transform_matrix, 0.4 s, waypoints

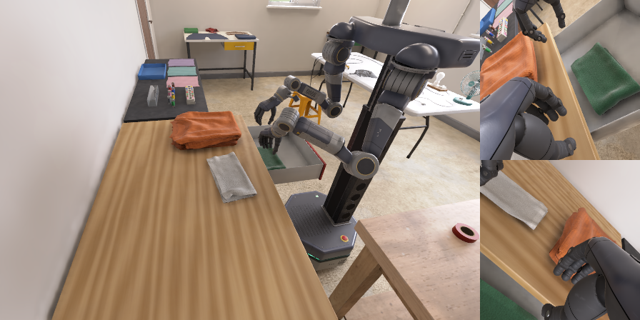R 413 -182 921, 14 2 -99, 98 16 14, 41, tips 15 15 124, 21 71 126, 4 71 125, -12 73 121, -28 74 109. L 448 46 917, 0 0 -100, -8 100 0, 32, tips 15 -23 125, 21 -70 125, 4 -71 125, -13 -71 122, -27 -73 109. Base. Camera 790 821 1507, -19 -76 -62, -98 22 4
right matrix: -0.164 0.976 0.140 0.413 0.986 0.163 0.018 -0.182 -0.006 0.141 -0.990 0.921; gripper: 0.041; thumb: 0.015 0.015 0.124; index: 0.021 0.071 0.126; middle: 0.004 0.071 0.125; ring: -0.012 0.073 0.121; little: -0.028 0.074 0.109
left matrix: -0.997 -0.083 -0.005 0.448 -0.083 0.997 0.002 0.046 0.005 0.003 -1.000 0.917; gripper: 0.032; thumb: 0.015 -0.023 0.125; index: 0.021 -0.070 0.125; middle: 0.004 -0.071 0.125; ring: -0.013 -0.071 0.122; little: -0.027 -0.073 0.109
base: 0.000 0.000 0.000

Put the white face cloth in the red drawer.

right matrix: -0.405 0.912 0.059 0.463 0.914 0.405 0.018 -0.160 -0.008 0.062 -0.998 0.923; gripper: 0.029; thumb: 0.015 0.022 0.125; index: 0.022 0.069 0.126; middle: 0.004 0.069 0.125; ring: -0.012 0.070 0.121; little: -0.028 0.072 0.110
left matrix: -0.996 -0.091 -0.006 0.477 -0.091 0.996 0.001 0.079 0.005 0.002 -1.000 0.917
